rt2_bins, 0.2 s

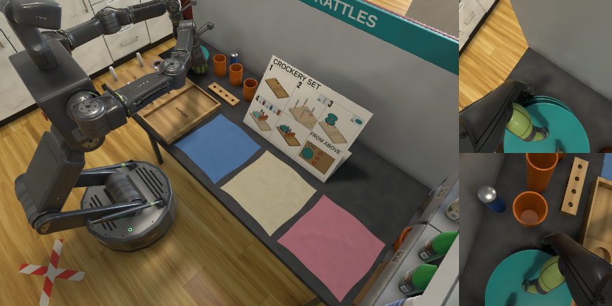R 629 58 840, 30 58 -76, -10 -77 -63, 66, tips 15 6 125, 21 87 125, 4 88 125, -13 88 122, -27 88 110. L 661 173 845, -3 -66 -75, -29 -71 64, 67, tips 15 -6 124, 24 -87 126, 6 -88 125, -10 -40 67, -21 -39 59. Base. Camera -18 -945 1753, 37 44 -82, 77 -64 0

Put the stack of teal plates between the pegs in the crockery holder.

0 128 127 128 128 128 129 78 128 128 128 128 128 128 128 128 128 128 128 128 128 128 128 128 129 128 128 128 128 80 128 128 128 128 127 128 128 128 128 128 128 128 128 128 128 128 128 128
